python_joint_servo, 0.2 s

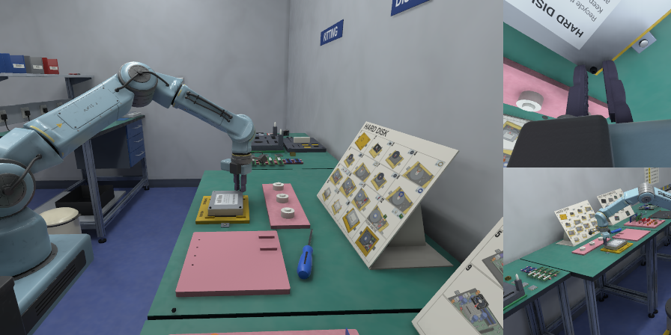R joints 30 59 -45 79 25 70 117, 420 -494 872, 0 0 -100, 63 77 0, 16. Torso joints 506. Base. Camera -508 -496 1219, 96 -3 -29, -3 -100 0
arm.servo_j([0.527, 1.030, -0.781, 1.384, 0.433, 1.228, 2.034])
arm.gripper.move(0.016)
torso.move(0.506)
base.move(0.000, 0.000, 0.000)

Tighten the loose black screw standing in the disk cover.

arm.servo_j([0.589, 0.990, -0.648, 1.366, 0.322, 1.173, 1.641])
